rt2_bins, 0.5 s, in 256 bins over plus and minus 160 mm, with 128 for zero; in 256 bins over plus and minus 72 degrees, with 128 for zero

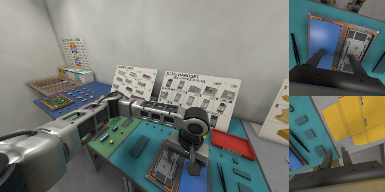R 320 -258 84, 0 0 -100, -19 -98 0, 28. L 364 27 32, 0 0 -100, 1 100 0, 82. Base. Camera 119 46 422, 77 45 -46, 50 -87 0

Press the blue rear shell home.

0 128 128 128 128 128 128 190 129 128 120 128 128 128 65 128 128 128
